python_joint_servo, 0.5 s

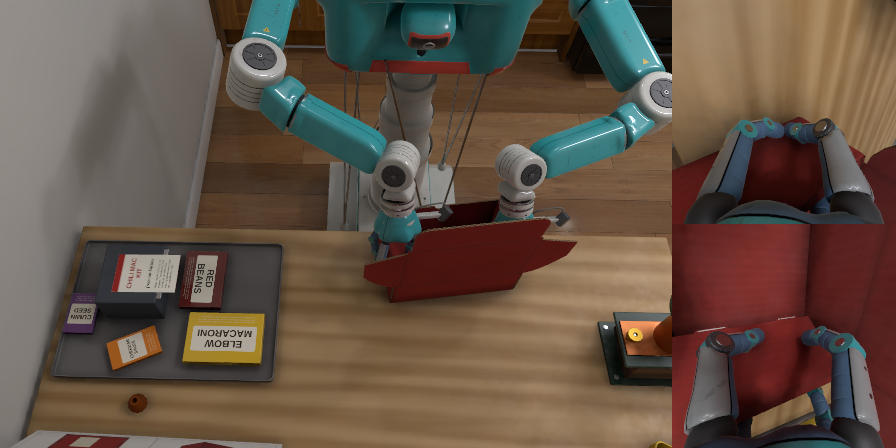R joints 90 30 -88 81 -109 64 -67, 576 -55 871, 40 6 -91, 74 -61 28, 59, tips 0 -37 123, 34 0 122, 0 36 123, -37 0 123. L joints 66 41 -67 96 -135 80 116, 563 166 842, 49 7 -87, 59 71 39, 14, tips 0 10 120, 9 0 119, 0 -18 118, -13 0 121. Torso joints 404. Base. Camera 1109 -151 1899, -51 -2 -86, -3 100 0
right.servo_j([1.567, 0.522, -1.542, 1.410, -1.899, 1.115, -1.164])
right.gripper.move(0.059)
right.move_thumb(0.000, -0.037, 0.123)
right.move_index(0.034, 0.000, 0.122)
right.move_middle(0.000, 0.036, 0.123)
right.move_ring(-0.037, 0.000, 0.123)
left.servo_j([1.157, 0.708, -1.175, 1.684, -2.357, 1.402, 2.029])
left.gripper.move(0.014)
left.move_thumb(0.000, 0.010, 0.120)
left.move_index(0.009, 0.000, 0.119)
left.move_middle(0.000, -0.018, 0.118)
left.move_ring(-0.013, 0.000, 0.121)
torso.move(0.404)
base.move(0.000, 0.000, 0.000)

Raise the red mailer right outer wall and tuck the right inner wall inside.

right.servo_j([1.557, 0.508, -1.578, 1.435, -2.033, 1.076, -1.065])
right.gripper.move(0.047)
right.move_thumb(0.000, -0.034, 0.122)
right.move_index(0.032, 0.000, 0.122)
right.move_middle(0.000, 0.033, 0.122)
right.move_ring(-0.032, 0.000, 0.122)
left.servo_j([1.138, 0.700, -1.195, 1.674, -2.381, 1.381, 2.032])
left.gripper.move(0.000)
left.move_thumb(0.000, -0.006, 0.109)
left.move_index(-0.014, 0.000, 0.101)
left.move_middle(0.000, 0.000, 0.109)
left.move_ring(0.016, 0.000, 0.099)
